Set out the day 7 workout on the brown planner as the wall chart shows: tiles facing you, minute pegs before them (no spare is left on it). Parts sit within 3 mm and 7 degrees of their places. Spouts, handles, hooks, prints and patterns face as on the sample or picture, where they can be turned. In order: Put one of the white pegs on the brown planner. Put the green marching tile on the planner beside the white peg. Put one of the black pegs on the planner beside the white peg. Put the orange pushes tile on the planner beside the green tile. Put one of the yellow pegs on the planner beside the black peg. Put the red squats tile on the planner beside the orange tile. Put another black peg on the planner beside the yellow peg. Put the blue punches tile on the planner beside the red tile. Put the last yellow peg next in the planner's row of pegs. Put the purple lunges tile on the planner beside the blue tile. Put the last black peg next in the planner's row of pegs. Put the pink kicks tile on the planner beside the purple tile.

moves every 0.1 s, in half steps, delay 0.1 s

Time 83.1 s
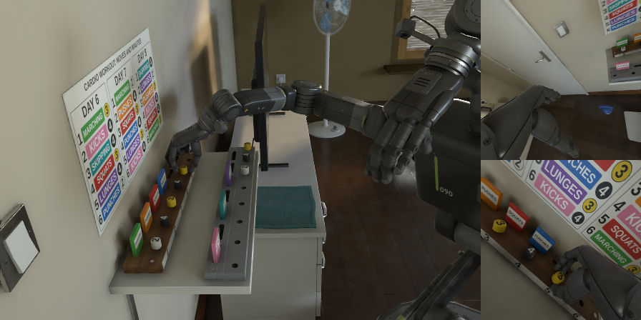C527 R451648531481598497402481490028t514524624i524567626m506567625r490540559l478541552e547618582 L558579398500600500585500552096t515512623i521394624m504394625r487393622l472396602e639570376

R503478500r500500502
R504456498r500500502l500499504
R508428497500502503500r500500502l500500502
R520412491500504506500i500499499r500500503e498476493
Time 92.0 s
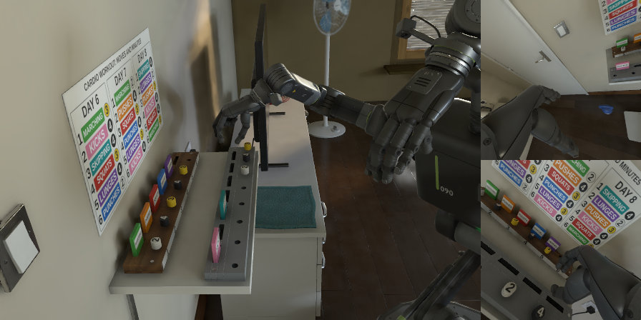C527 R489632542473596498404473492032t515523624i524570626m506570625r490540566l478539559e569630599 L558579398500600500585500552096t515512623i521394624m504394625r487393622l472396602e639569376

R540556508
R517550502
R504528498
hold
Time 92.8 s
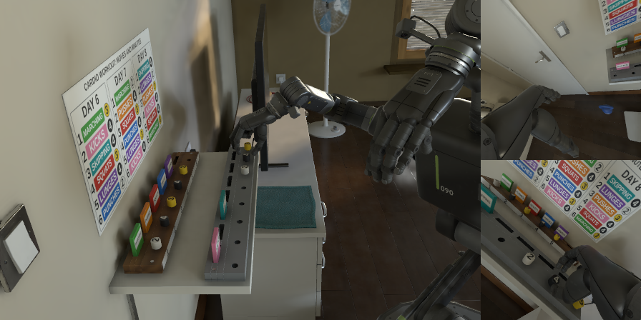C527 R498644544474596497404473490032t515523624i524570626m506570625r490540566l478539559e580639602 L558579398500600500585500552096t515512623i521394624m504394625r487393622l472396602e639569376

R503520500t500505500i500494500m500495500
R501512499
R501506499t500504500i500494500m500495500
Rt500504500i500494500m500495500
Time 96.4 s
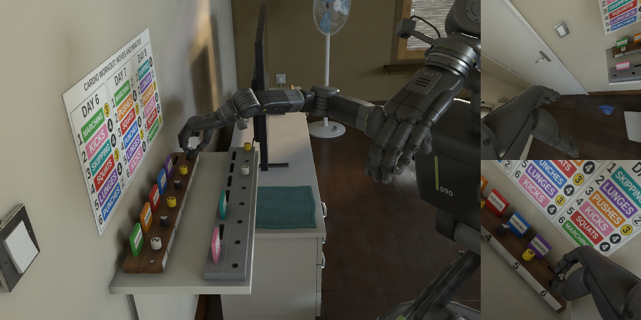C527 R455644552454589502412455483013t515531624i524559626m506561625r490543556l478542551e564628596 L558579398500600500585500552096t515512623i521394624m504394625r487393622l472396602e639570376

R507500498
R508500500
R507498498500500497500
R500496500498500487500
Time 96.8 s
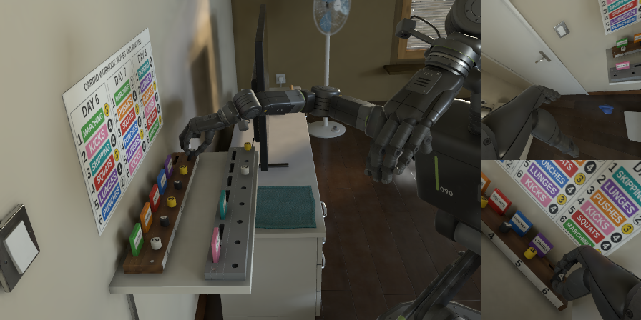C527 R456645551454589502412455483013t515532624i524559626m506561625r490543556l478542551e565628596 L558579398500600500585500552096t515512623i521394624m504394625r487393622l472396602e639570376

R493498499498500476500t500516495i498492497m500492497
R489502500499500469500t500518495i498490497m500491497
R487504499499500469500t501520493i498489496m500490496
R493502499500500480500t502521493m500489496
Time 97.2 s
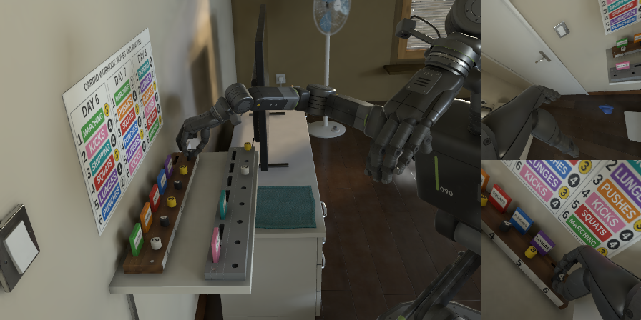C527 R455646552470595501406470483013t515532624i524558626m506562625r490543556l478542551e560626594 L558579398500600500585500552096t515512623i521394624m504394625r487393622l472396602e639570376

Rt501515495i499493497m500492497
hold
hold
R503496500i498493498
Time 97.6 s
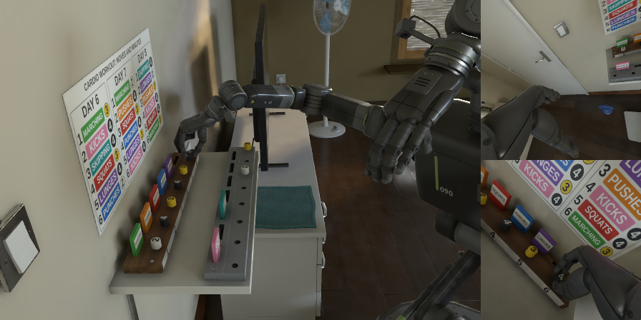C527 R454646552475597501404476484013t515531624i524558625m506561625r490543556l478542551e557624591 L558579398500600500585500552096t515512623i521394624m504394625r487393622l472396602e639570376

R500500500498500496500
R497508500498500487500
R496510499500500486500t501508498i499496499m500496499
R497504500t500501500i500500499m500499500
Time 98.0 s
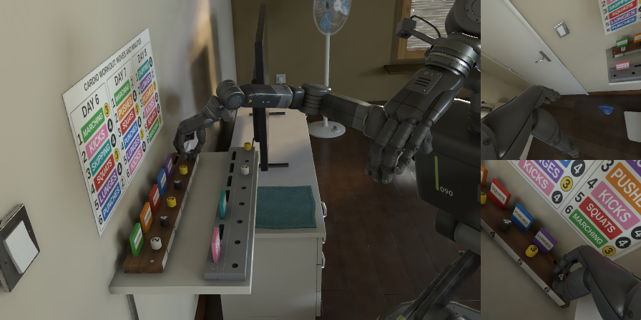C527 R454648552480598500403481484013t514531624i524558626m506561625r490543556l478542551e556623590 L558579398500600500585500552096t515512623i521394624m504394625r487393622l472396602e639570376

Rt500499500i500501500m500501500
Rt500499500i500502500m500502500
Rt500498500i500502500m500502500
Rt500497500i500503500m500503500
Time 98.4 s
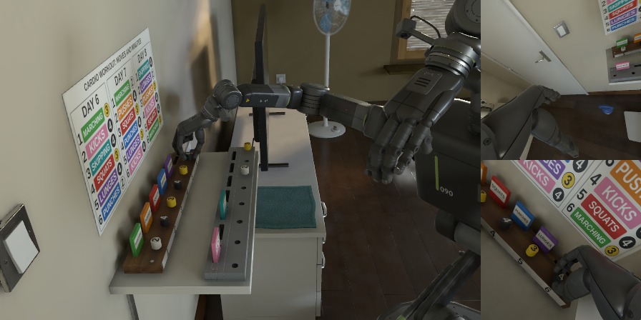C527 R453648552482598500403483484017t514529625i524560626m506564626r490543556l478542551e554623589 L558579398500600500585500552096t515512623i521394624m504394625r487393622l472396602e639570376

Rt500495500i500508500m500505500r500498503l500499503
Rt501495500m500504500r500497504
Rm500502500r500498507l501498506
Rt501499500l501499504
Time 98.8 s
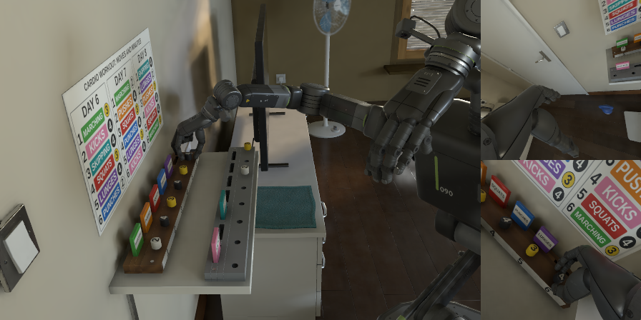C527 R453648552482598500403483484028t515525625i524567625m506568626r490541559l478541553e554623589 L558579398500600500585500552096t515512623i521394624m504394625r487393622l472396602e639570376

R503486500t500501500i499500500r500499504l500500503
R504468498t500502500r500500502l500500502
R503442494499502501500r500500502
R505418489499504501500r500500502
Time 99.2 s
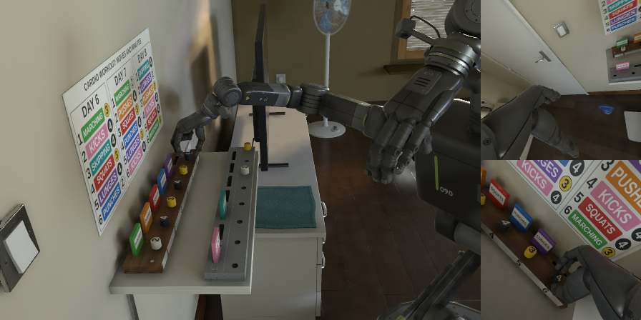C527 R453645552482598500403483484028t515525625i524568625m506568626r490540564l478540558e554622589 L558579398500600500585500552096t515512623i521394624m504394625r487393622l472396602e639570376

R511420466499506504500m500499500l501500501
R521448429500508506500
R528478399500508506500
R529494389500506506500l500499501
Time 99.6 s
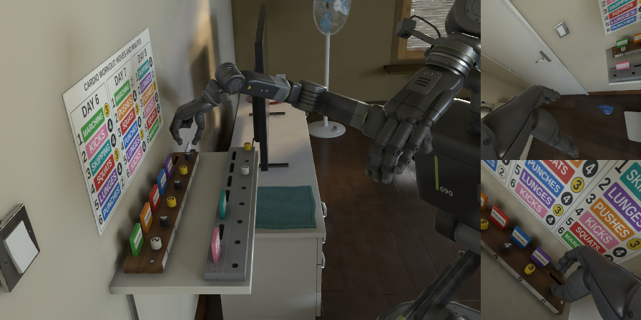C527 R455633542479598500403480488026t515526625i523568625m506567626r490540566l479540559e551619586 L558579398500600500585500552096t515512623i521394624m504394625r487393622l472396602e639570376

R530496388499506504500
R530496388499506504500e470480465
R531496386499506504500e467476460
R530496388499504504500e465474453
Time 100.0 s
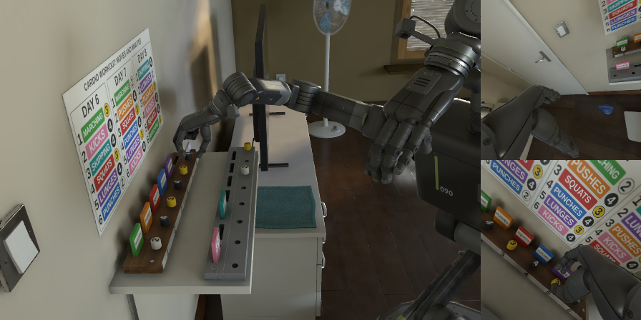C527 R460632520476597501403476493026t515526625i523568625m506567626r490540566l478539560e545617580 L558579398500600500585500552096t515512623i521394624m504394625r487393622l472396602e639569376

R530500390499504504500e461476446
R529498389499504504500e460476437
R529498389499506504500e462474430
R530496388499506504500
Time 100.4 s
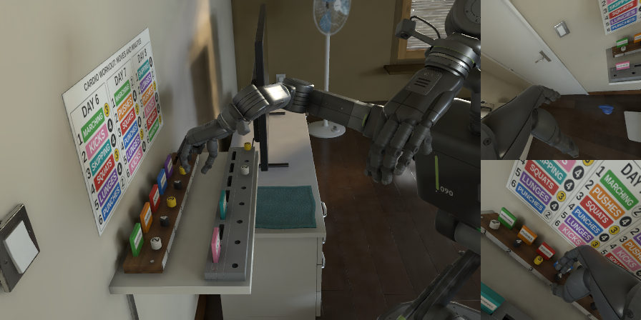C527 R466633498473596501404473496026t515526625i523568625m506567626r490540566l478539560e538612569 L558579398500600500585500552096t515512623i521394624m504394625r487393622l472396602e639569376

R532496389499506504500
R530498390499506504500
R529496389499506504500
R530498388499504504500
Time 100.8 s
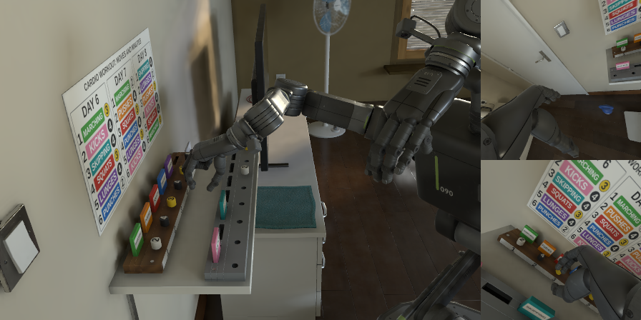C527 R471632475470596501404470501026t515526625i523568625m506567626r490540566l478539560e531607553 L558579398500600500585500552096t515512623i521394624m504394625r487393622l472396602e639569376

R530498388500504506500
R530496388500506506500
R530498390499506504500
R529504395499506504500
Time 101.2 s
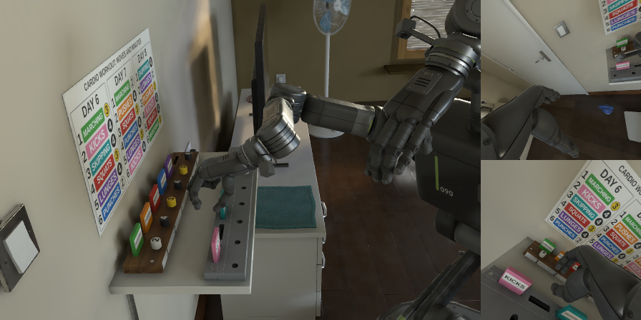C527 R476632453468595502406468504026t515526625i523568625m506567626r490540566l478539560e527604532 L558579398500600500585500552096t515512623i521394624m504394625r487393622l472396602e639569376

R522516416499504504500
R516528449
R508530480
R503516497
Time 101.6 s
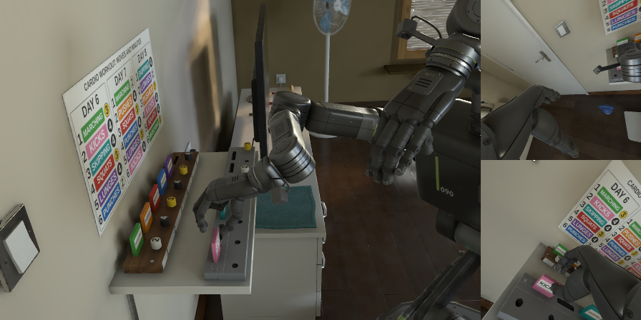C527 R480637438466594503406466507026t515526625i523568625m506567626r490540566l478539560e527604515 L558579398500600500585500552096t515512623i521394624m504394625r487393622l472396602e639569376

hold
hold
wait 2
R501498501
hold
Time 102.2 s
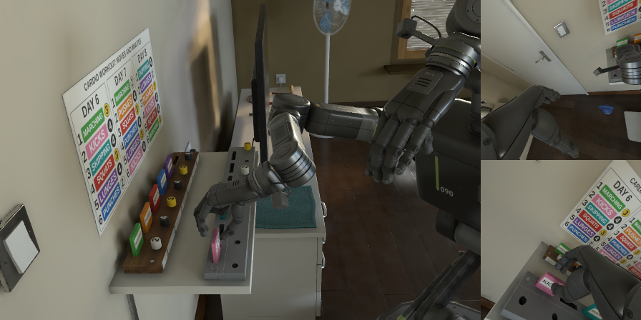C527 R479638438466594502406466507026t515526625i523568625m506567626r490540566l478539560e527605515 L558579398500600500585500552096t515512623i521394624m504394625r487393622l472396602e639569376

R500500503
hold
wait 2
R501510501
R501522501t500503500i500497500m500496500
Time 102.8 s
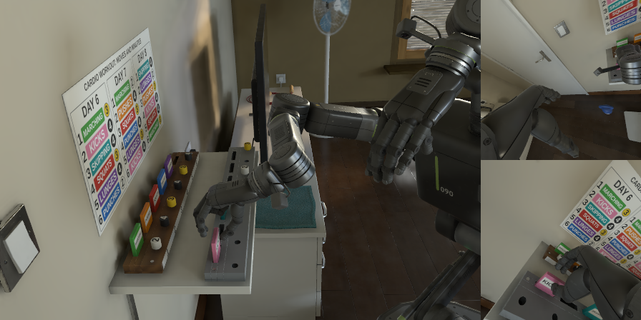C527 R479638438466594502406466507026t515526625i523568625m506567626r490540566l478539560e527605515 L558579398500600500585500552096t515512623i521394624m504394625r487393622l472396602e639569376

R501524501t500505500i500495500m500494500
R501516501t500505500i500495500
R501506501t500505500i500494500m500494500
Rt500505500i500494500m500494500
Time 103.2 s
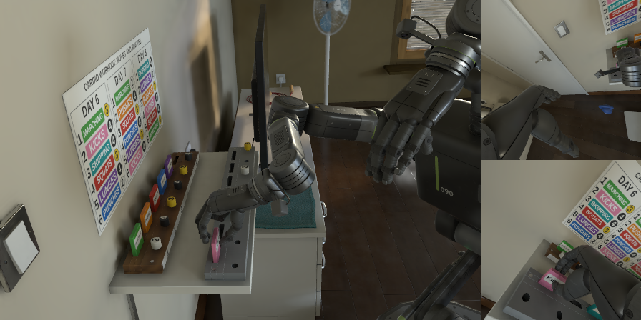C527 R479642438466594502406466507018t515530625i523564626m506562626r490540566l478539560e527607515 L558579398500600500585500552096t515512623i521394624m504394625r487393622l472396602e639569376

Rt500505500i500494500m500494500
Rt500505500i500494500m500494500
Rt500501500i500494500
R501494501t500502499i500498499m500498499
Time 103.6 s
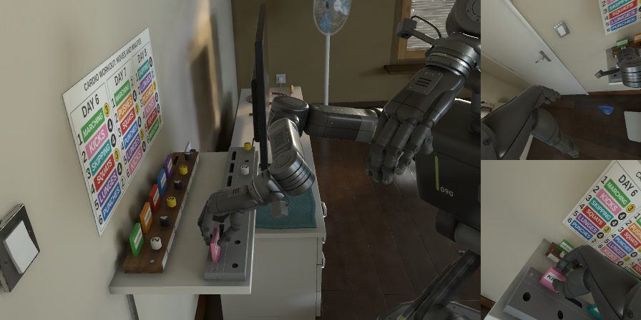C527 R479643438466594502406466507008t515534625i524557626m507556626r490540566l478539560e527607515 L558579398500600500585500552096t515512623i521394624m504394625r487393622l472396602e639569376

R501480501t500511497i499496498m499495497r500500499l500500499
R501458501t501520493i498494496m499492495r500500497l501500497
R503428503t502524490i498491496m499490494
R500412508t503523491r500500497l501501497
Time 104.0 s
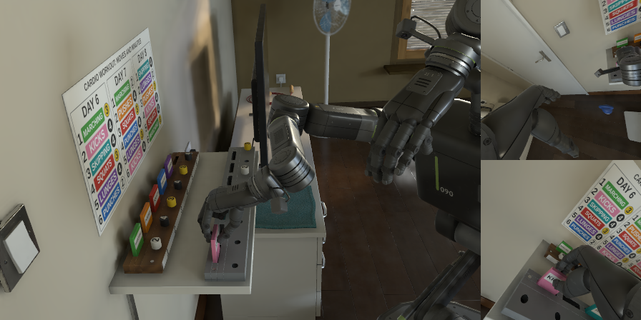C527 R479639438466594502406466507005t515535625i523555625m506555626r490540565l478539559e527605515 L558579398500600500585500552096t515512623i521394624m504394625r487393622l472396602e639569376

R494418535502500504500i498490496m499490495r500500497l501501497
R482438568503502506500
R474466597503502506500r500500497l500500498
R468484611504500504500r500501497l500500498
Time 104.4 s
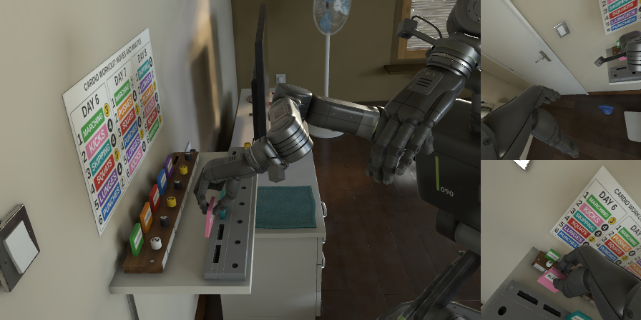C527 R478624444464593503407464507004t515536624i523555625m506554625r490540561l479540555e528599520 L558579398500600500585500552096t515512623i521394624m504394625r487393622l472396602e639569376

R467496615504500504500
R467498612
R468500611503502503500t502522492r500501498l500501498
R470498612
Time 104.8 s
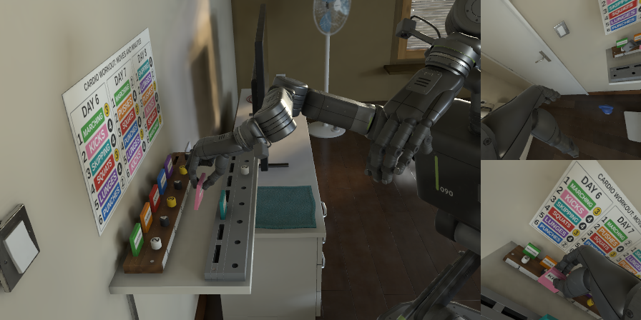C527 R471623467462592505408461506004t515536624i523555625m505554625r490541558l479540553e529601540 L558579398500600500585500552096t515512623i521394624m504394625r487393622l472396602e639569376

R470496612503500503500
R470496612502500504500r499501499l500501499e527522587
R470498610e530520579
R468498611503502503500
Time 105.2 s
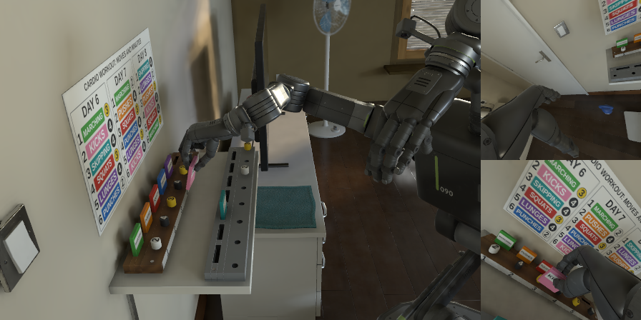C527 R464623489460591507409459506004t515536624i523555625m505554625r490541557l478541551e533605558 L558579398500600500585500552096t515512623i521394624m504394625r487393622l472396602e639569376

R470496610504502504500
R471496611
R471496611502500504500
R470496612502500504500
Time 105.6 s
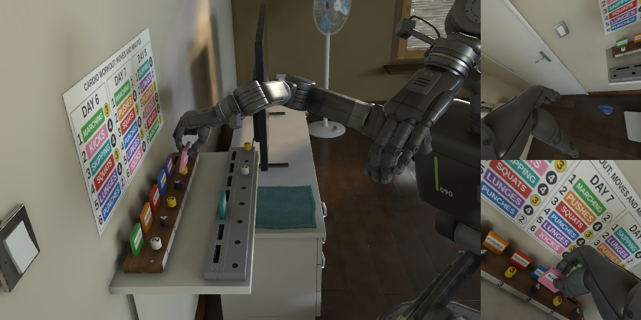C527 R458623512458590509410457506004t515536624i523555625m505554625r490542556l478542551e540611572 L558579398500600500585500552096t515512623i521394624m504394625r487393622l472396602e638570376

R468496611502500504500
R470498610503500503500
R470500610504502504500
R473506604503502506500t501522491m500491496r500501499
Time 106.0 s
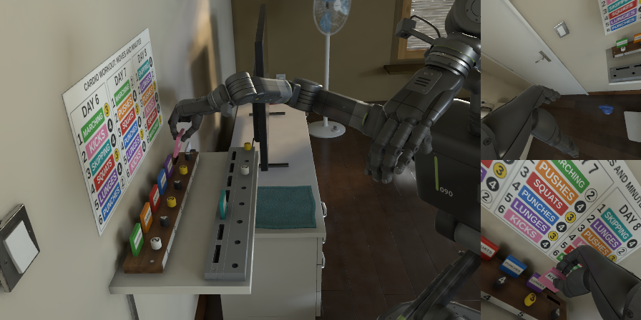C527 R451623534456589510411456505004t515536624i523555625m505554625r490542556l478542551e547617582 L558579398500600500585500552096t515512623i521394624m504394625r487393622l472396602e639570376

R479532580
R488560553
R496566524
R500552506
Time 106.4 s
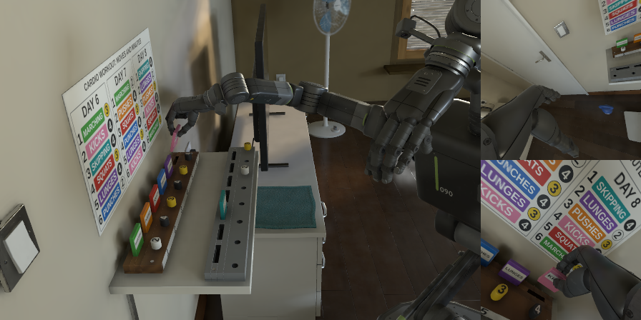C527 R446630551454588511412454505004t515536624i523555625m506555625r490543556l478542551e553621588 L558579398500600500585500552096t515512623i521394624m504394625r487393622l472396602e639570376

R503526497
R503508500
hold
hold
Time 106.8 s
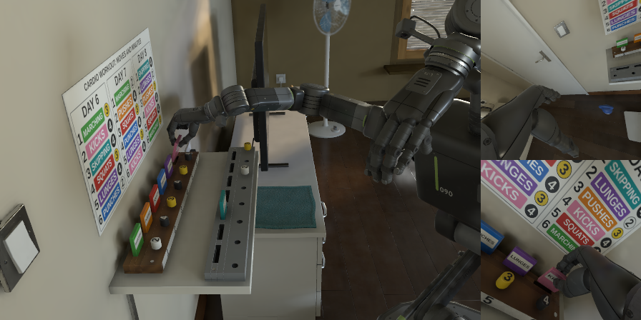C527 R446637552454588511412453505004t515536624i523555625m506555625r490543556l478542551e554623589 L558579398500600500585500552096t515512623i521394624m504394625r487393622l472396602e639570376

hold
hold
R504494496
hold
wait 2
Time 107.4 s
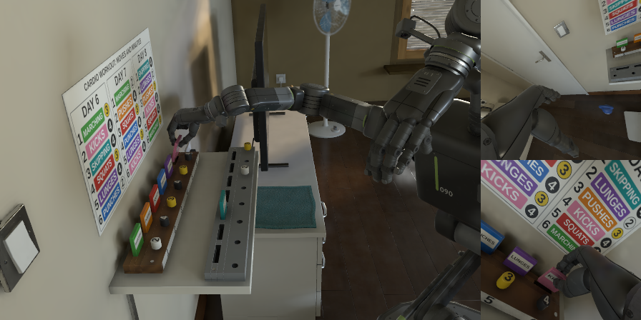C527 R446637552454588511412453505004t515536624i523555625m506555625r490543556l478542551e554623589 L558579398500600500585500552096t515512623i521394624m504394625r487393622l472396602e639570376

R504500498504496498500
R504506496507492498500
R504508498
R504506498
R506502497
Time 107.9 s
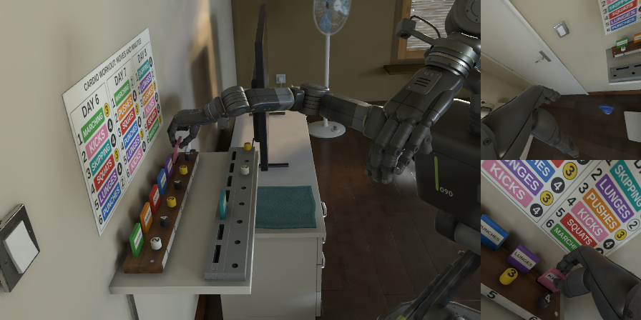C527 R446638551455588512411454501004t515536624i523555625m506555625r490543556l478542551e554623589 L558579398500600500585500552096t515512623i521394624m504394625r487393622l472396602e639570376

R508498494
R508498494
R508498494499500499500
R499498499497500489500
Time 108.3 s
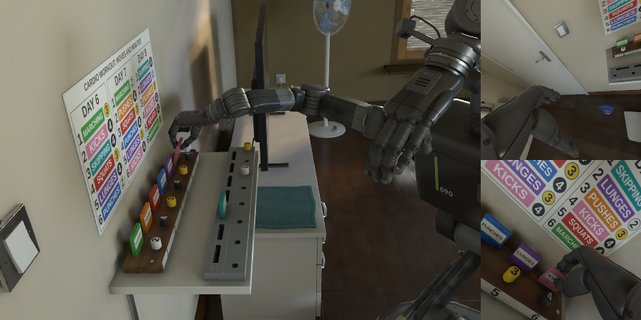C527 R447639551454588512411454501004t515536624i523555625m506555625r490543556l478542551e555624590 L558579398500600500585500552096t515512623i521394624m504394625r487393622l472396602e639570376

R490500502494498480500
R482504505492498473500e473478477
R480506506491498472500e471476475
R487502505e480482481
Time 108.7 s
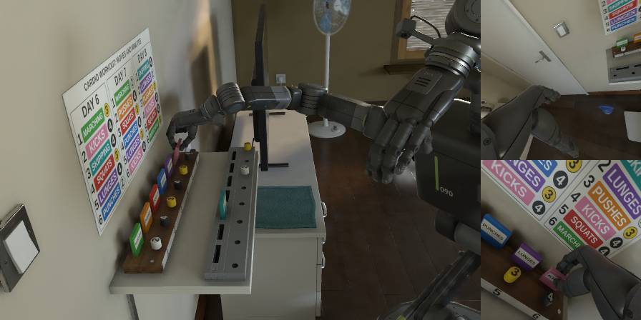C527 R446640551465593509407465501003t515536624i523555625m506554625r490543556l478542551e552621587 L558579398500600500585500552096t515512623i521394624m504394625r487393622l472396602e639570376

R497500503498500493500
hold
hold
R497504503497500500500
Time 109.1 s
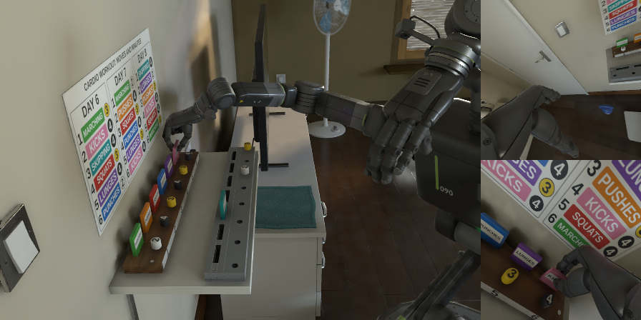C527 R444641552473596506404473502004t515536624i523555625m506554625r490543556l478542551e549619584 L558579398500600500585500552096t515512623i521394624m504394625r487393622l472396602e639569376

R492512506494500500500t500517494i499493498m500493497
R493510504t500506498i500498499m500498499
R497500500497500500500t500499500i500501500m500500499
Rt500498500m500501500
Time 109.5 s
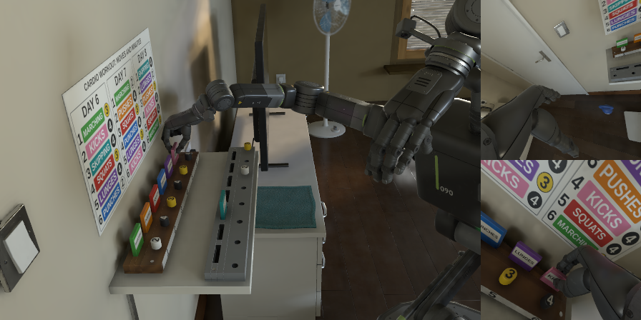C527 R443643553473596504404473503004t515536624i523556625m506555626r490543556l478542551e549619584 L558579398500600500585500552096t515512623i521394624m504394625r487393622l472396602e639569376

Rt500498500i500501500m500501500
R503496500t500498500i500502500m500502500
Rt500495500i500506500m500507500r500499501l500499501
Rt500496500r500499502
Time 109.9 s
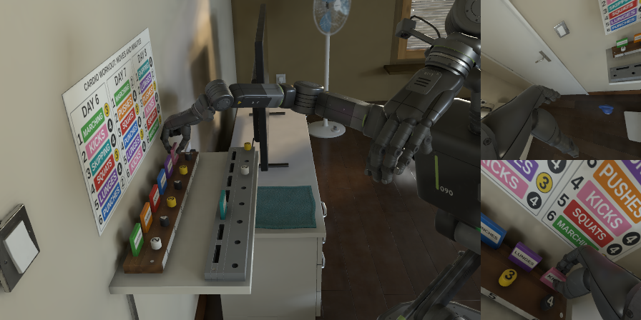C527 R442643552473596503404473503009t515533625i523558625m506557626r490543556l478542551e549619584 L558579398500600500585500552096t515512623i521394624m504394625r487393622l472396602e639569376

Rt500498500m500505500r500500505l500499504
Rr500499504l501499504
R503494500r500499507l501499506
R503480500i501500500
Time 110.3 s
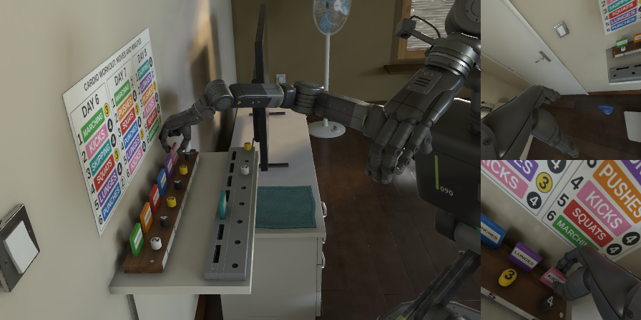C527 R442643552473596503404473503018t515530625i523563625m506563626r490542560l478540554e549619584 L558579398500600500585500552096t515512623i521394624m504394625r487393622l472396602e639569376

R504462498r500499505l501499504
R511434497r500500502l500500502
R523418494t500498500i500503500m500503500
R551426488t500492500i500508500m500508500r500500501
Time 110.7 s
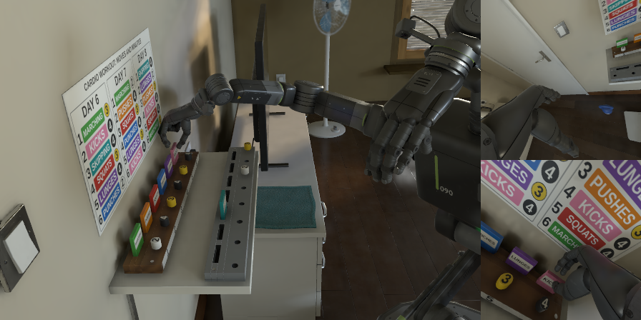C527 R443636552473596503404473503018t515530625i524563625m506563626r490540565l479539559e548618583 L558579398500600500585500552096t515512623i521394624m504394625r487393622l472396602e639569376

R579446484t500487500i500514500m500513500
R597464482t500483500i500517500m500517500
R603474479t500486500i500514500m500514500
R601480478
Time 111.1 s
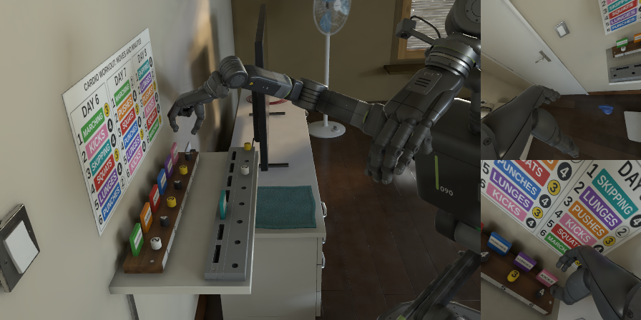C527 R456625550473596503404472503042t515518625i524576625m506576626r490540566l478539559e552619587 L558579398500600500585500552096t515512623i521394624m504394625r487393622l472396602e639569376

R597482480
R579484484
R555488489
R528494494
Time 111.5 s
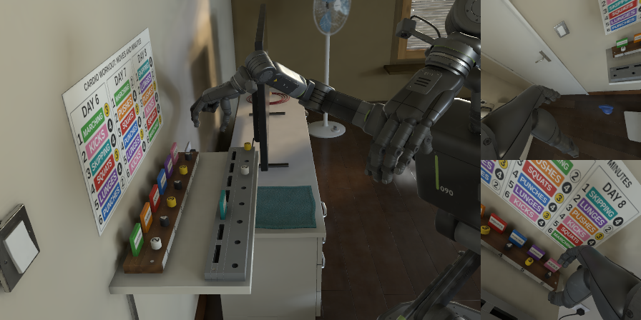C527 R474621546472596503404472503059t515510625i524584625m506584626r490540566l478539559e558622592 L558579398500600500585500552096t515512623i521394624m504394625r487393622l472396602e639569376

hold
R504498498
hold
hold
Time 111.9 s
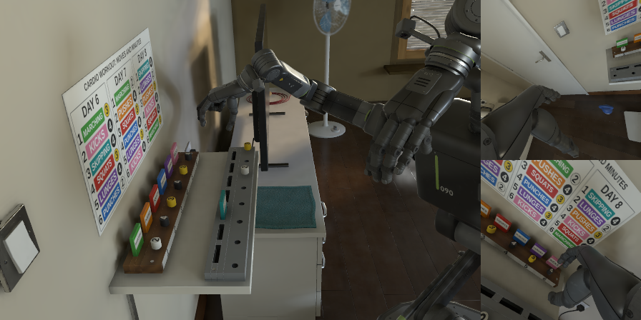C527 R477621545473596503404473503059t515509625i524584625m506584626r490540566l478539559e559623593 L558579398500600500585500552096t515512623i521394624m504394625r487393622l472396602e639569376

hold
hold
hold
hold
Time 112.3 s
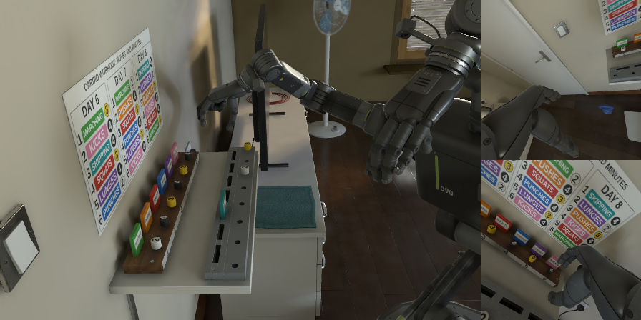C527 R477621545473596503404473503059t515509625i524584625m506584626r490540566l478539559e559623593 L558579398500600500585500552096t515512623i521394624m504394625r487393622l472396602e639569376

hold
hold
hold
hold
